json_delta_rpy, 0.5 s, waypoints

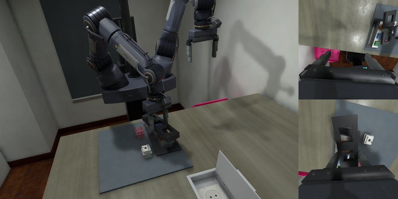R 515 -22 117, 0 0 -100, 23 -97 0, 58. L 420 237 340, 0 0 -100, 0 -100 0, 110. Base. Camera 1164 -209 586, -86 21 -46, 29 95 -11

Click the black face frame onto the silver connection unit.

{"right": {"position": {"x": -50.1, "y": 15.8, "z": -10.6}, "rotation": {"roll": 0.1, "pitch": 0.0, "yaw": -15.7}, "grip": 0.44}, "left": {"position": {"x": -0.2, "y": 0.2, "z": 0.0}, "rotation": {"roll": 0.0, "pitch": -0.1, "yaw": 0.0}}, "base": {"forward": 0.0, "left": -0.1, "turn_left": 0.0}}
